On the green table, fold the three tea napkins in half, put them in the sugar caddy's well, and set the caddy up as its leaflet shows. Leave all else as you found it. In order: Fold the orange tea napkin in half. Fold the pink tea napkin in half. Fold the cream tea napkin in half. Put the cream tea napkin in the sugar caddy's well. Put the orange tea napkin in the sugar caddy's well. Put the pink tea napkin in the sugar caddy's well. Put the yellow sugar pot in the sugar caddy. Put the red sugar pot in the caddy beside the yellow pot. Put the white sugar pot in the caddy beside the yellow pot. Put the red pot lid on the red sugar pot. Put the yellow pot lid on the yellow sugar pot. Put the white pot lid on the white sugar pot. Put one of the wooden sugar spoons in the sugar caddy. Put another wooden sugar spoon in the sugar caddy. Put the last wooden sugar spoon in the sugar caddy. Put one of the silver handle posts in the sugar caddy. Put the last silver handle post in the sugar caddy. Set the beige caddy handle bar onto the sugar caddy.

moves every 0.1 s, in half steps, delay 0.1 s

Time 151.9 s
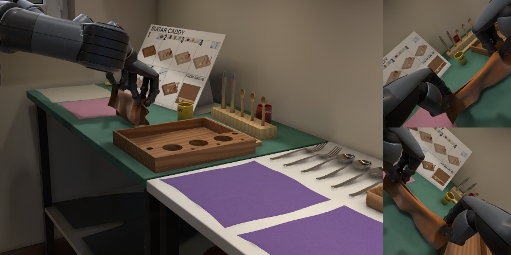C516 R468586621502600502578498563000t515537622i524550625m506552626r487548621e457534513 L444588658500600500408500461000t516460622i524446626m506446625r487452621e348525703

hold
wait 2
R506500499 L503500507
R510502502498500500500 L509502508
R517506507 L514504511
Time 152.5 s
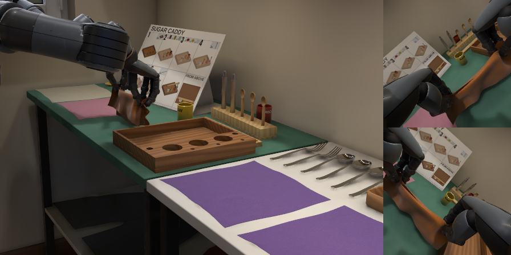C516 R468586621502600502578498563000t515537622i524550625m506552626r487548621e457534513 L444588658500600500408500461000t516460621i524446626m506446625r487452621e348525703

R523508510498500502500 L519506516
R526508513 L523508516
R526508513 L523508516502500500500
R517512507500500498500 L514510511502502498500
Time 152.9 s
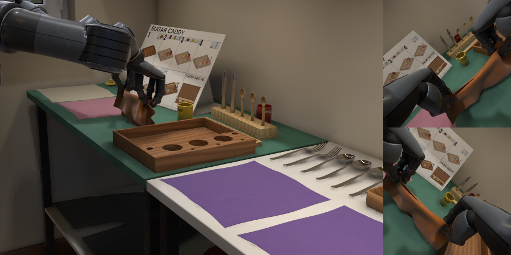C516 R472587624501600501578499563000t515537622i524549625m506552626r487548621e457534516 L449589660500600500408500461000t516460621i524446626m506446625r487452621e351526703

R508514501501500496500 L505512505503500494500
R495516495503500492500 L494516499504500491500
R486518489508500491500 L483518495504500489500
R480518486510500490500 L477520490504500489500
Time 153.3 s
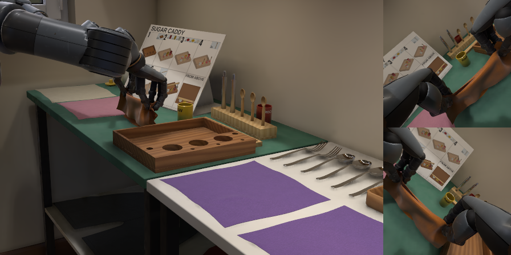C516 R473590624504600503578495563000t515537622i524549625m506552626r487548621e457536516 L449592661505600502408505462000t516460621i524446626m506446625r487452621e351529702

R477518484508500489500 L476520487506500487500
R477520484508500489500 L476520489506500487500
R479520484510500490500 L476522489506500487500e479520502
R477520484510500488500 L476522489507500485500e482520501
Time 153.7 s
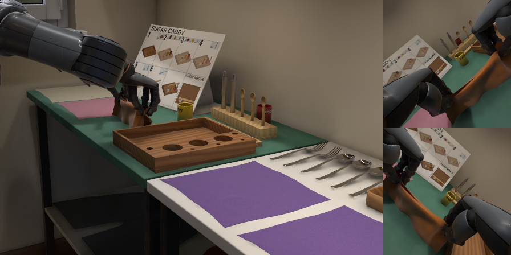C516 R469594622512599509577485562000t515537622i524549625m506552626r487548621e455541512 L445596658514599506409515462000t516460621i524446626m506446625r487452621e347533703

R477518484511500486500 L474520487507500485500e480522500
R477518484511500486500 L474520487507500485500e480526498
R477520484510500488500 L474522487505500485500e478528498
R477520484510500488500 L474522487505500485500e480528496
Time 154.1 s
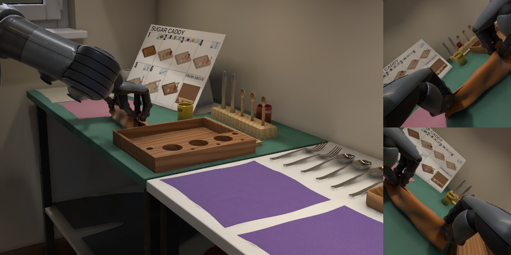C516 R464598619522596517575472560000t515537622i524549625m506551626r487548621e451545507 L440600655525596511411527463000t516460621i524446626m506446625r487452621e343538703

R477518484510500488500 L474520487507500485500e482526497
R477518484510500488500 L474520487507500485500
R477520484510500490500 L474520487504500487500
R478520486510500490500e486516487 L476520489504500487500
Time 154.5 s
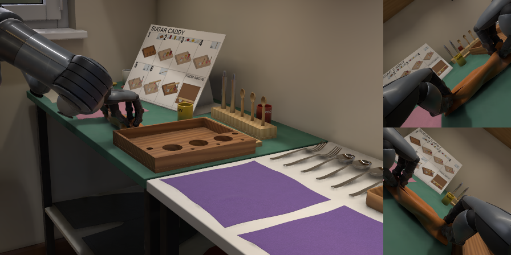C516 R459602616530592524572461558000t515537622i524549625m506551626r487548621e448550503 L435604652535592515415539465000t516460621i524446626m506446625r487452621e339544702

R480518486508500489500 L477520490506500487500
R484512489506500491500 L483514493506500491500
R489508492503500494500 L489510496503500494500
R497506495502500498500
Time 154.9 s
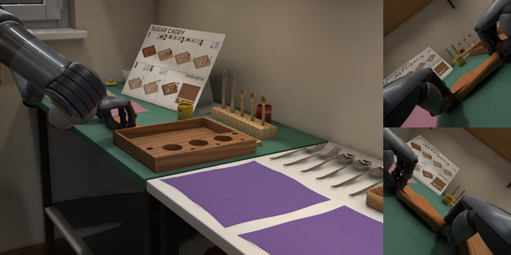C516 R455605613536589529569454556000t515537622i524549625m506551626r487548621e445554501 L431607650543589519418546466000t516460621i524446626m506446625r487452621e337549701

L498502500
hold
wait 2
R500498498
Rt507532484 Lm500513494
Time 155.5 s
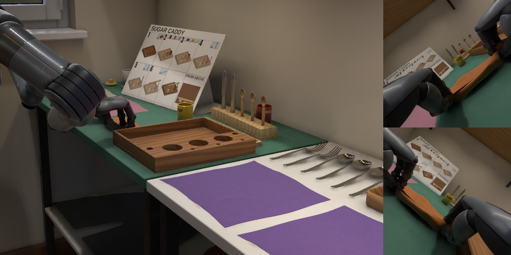C516 R455605613537588529569453556000t515537622i524549625m506551626r487548621e444554501 L431607650543588519419547466000t516460621i524446626m506446625r487452621e336550700

R500498498t505525490i499483492m500490494r500503500 L498500500t504476489i498521490m500509495r500497500
R498498498t503512498i500498499m500498497r499506500 L496498499t502490497i499507496m500502498r499493500
R498496498t502497501i501509499m500510499r499513501 L496498499498500500500t501506502i501491500m500493500r499490500
R498496498t502500502i501509501m500504499r499507500 L496498499t500504502i500496499m500497500
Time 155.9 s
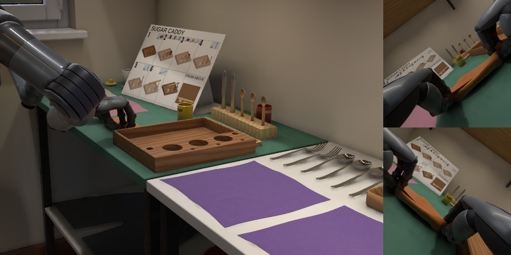C516 R455605613537588529569453556000t515538622i524552625m506554626r487552621e444554500 L431607650543588519419547466000t517460621i524445626m506445625r487448621e336550700

R496496499t502493502i501513500m500508499r499508500 L496498497t500511502i501491499m500492500r499491500
R492496497t501496501i501505500m500503500r500503500 L495496495t500505501i500498499m500498500r500496500
R485496493498500502500t500492500i501506499m500507500r499507500 L488496490500500502500t500508500i501494500m500493500r499493500
R480496488497500504500t500499500i500499500m500501500r500502500 L480496486497500504500t500502500i500498500m500498500r500497500e500496500
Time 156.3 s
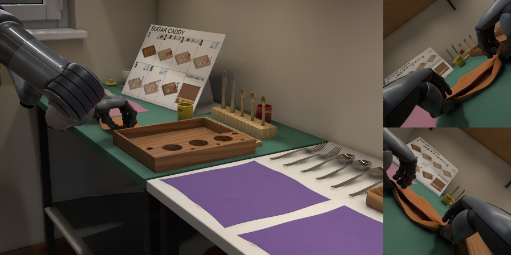C516 R454604612537588529569453556012t517533624i525562625m506561625r486561621e444554500 L430606649543588518419547466013t517468624i525438624m506438625r486439621e336550700

R476494485497500506500t500494500i500505500m500505500r499506500 L476496485497500506500t500507500i501493500m500493500r499493500
R476494485497500506500t500498500i500501500m500502500r500502500 L476494485499500506500t500502500i500498500m500498500r500498500
R481490490495500507500t500493500i501507500m500507500r499507500 L482490489496500509500t500507500i501494500m500494500r499493500
R491484494490500510500t500499500i500501500m500501500r500501500 L491484494494500513500t500502500i500498500m500498500r500498500
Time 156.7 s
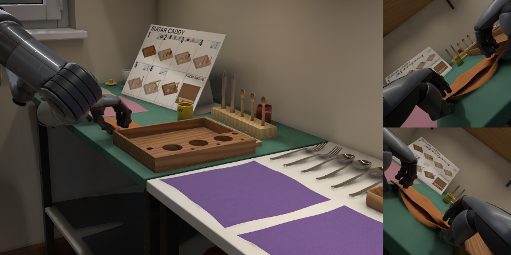C516 R448603609533590527570457557021t517528624i525566625m506566625r486566621e443553498 L424605646539590516417543465024t517473624i525433625m506433625r486433621e335549701

R502476500487500514500t500494500i501506500m500506500r499506500e517472507 L500476500492500519500t500507500i501493500m500493500r499493500
R509472506485500518500t500499500i500501500m500501500r500501500 L508470503492500521500t500502500i500498500m500498500r500498500
R513472508485500518500t500493500i501506500m500507500r499506500 L515470509492500519500t500506500i501495500m500495500r500495500
R517476509487500514500t500499500i500501500m500501500r500501500 L519474510493500517500t500502500i500498500m500498500r500498500
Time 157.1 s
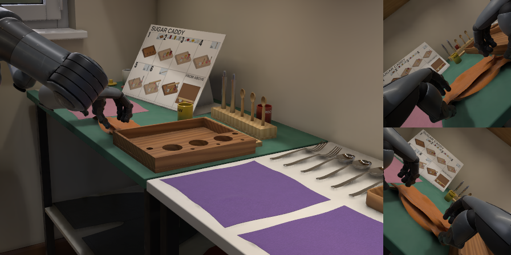C516 R449598609523596518575471560030t517524624i526570625m506570625r485571621e446548499 L425600646527596511412529463035t517478624i526428625m506428625r485427621e335544702

R520480512490500512500t500494500i501506500m500506500r499506500 L520478512493500515500t500504500i500496500m500496500r500496500
R522480514490500512500t500499500i500501500m500501500r500501500 L522478512494500513500t500502500i500498500m500498500r500498500
R524480515490500510500t500495500i500505500m500505500r500504500 L524480515496500513500t500503500i500497500m500497500r500497500
R524482515492500511500t500499500i500501500m500501500r500501500 L524480515496500513500
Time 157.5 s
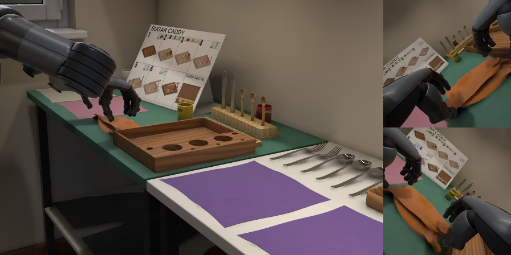C516 R453593612513599510577484562039t517519624i526575625m506575625r485575621e450543503 L429596648516599506409517462042t517482624i526424625m506424625r485424621e338538703

R524482515492500511500t500496500i500504500m500503500r500504500 L524480513496500513500t500503500i500498500m500498500r500498500
R524482515490500510500t500498500i500501500m500501500r500501500 L524480515494500513500i500498500m500498500r500498500
R524482515490500508500t500496500i500503500m500503500r500503500 L524480513494500511500t500502500i500498500m500498500r500498500e516474501
R522484512492500509500t500498500i500501500m500502500 L522482512496500511500t500502500r500498500e520472500
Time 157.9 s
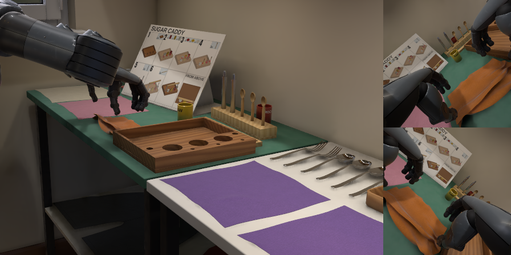C516 R458589615505600503578494562045t517516624i526578625m506578625r485578621e453539507 L434592651505600502408506461047t517485624i526422625m506421625r485421621e342533704

R515488509495500507500t500498500i500502500m500502500r500502500 L517486509497500508500i500499500
R509492506497500504500 L509492506497500506500
R506494503498500502500 L504496503
hold
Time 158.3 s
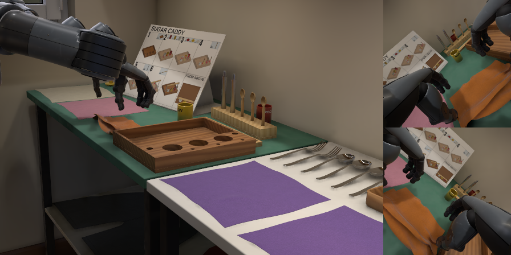C516 R460587617500600500578500563049t517514624i527580625m506580625r484580621e455537510 L437589653500600499408499461050t516486624i527420625m506420625r484420621e345529704

hold
hold
R498506500 L500504500
R500512500500500502500t500501500i500499500m500499500r500499500 L504510503500500502500t500499500r500501500
